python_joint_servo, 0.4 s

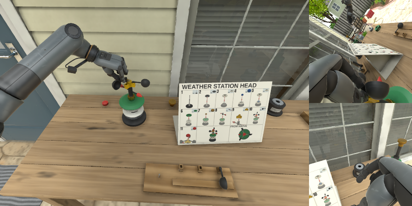R joints -10 64 38 106 74 -77 48, 497 -556 1082, 29 50 -82, 79 -61 -9, 31, tips 17 14 124, 26 78 125, 6 43 75, -13 40 66. L joints 53 59 -30 87 113 -73 -69, 642 187 1046, 28 -24 -93, 9 97 -22, 0, tips 16 -35 124, 24 -51 125, 6 -44 67, -13 -42 59. Torso joints 644. Base. Head 5 44. Camera 132 7 1403, 72 6 -69, 8 -100 0
right.servo_j([-0.170, 1.113, 0.668, 1.852, 1.292, -1.344, 0.836])
right.gripper.move(0.031)
right.move_thumb(0.017, 0.014, 0.124)
right.move_index(0.026, 0.078, 0.125)
right.move_middle(0.006, 0.043, 0.075)
right.move_ring(-0.013, 0.040, 0.066)
left.servo_j([0.920, 1.034, -0.530, 1.511, 1.974, -1.276, -1.213])
left.gripper.move(0.000)
left.move_thumb(0.016, -0.035, 0.124)
left.move_index(0.024, -0.051, 0.125)
left.move_middle(0.006, -0.044, 0.067)
left.move_ring(-0.013, -0.042, 0.059)
torso.move(0.644)
base.move(0.000, 0.000, 0.000)
head.move(0.081, 0.765)

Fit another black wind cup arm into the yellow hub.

right.servo_j([-0.171, 1.113, 0.668, 1.854, 1.291, -1.344, 0.837])
right.move_index(0.027, 0.078, 0.125)
right.move_middle(0.006, 0.044, 0.074)
left.servo_j([0.950, 1.039, -0.576, 1.535, 1.920, -1.293, -1.145])
left.move_thumb(0.019, -0.043, 0.122)
left.move_index(0.024, -0.049, 0.124)
left.move_ring(-0.014, -0.042, 0.059)
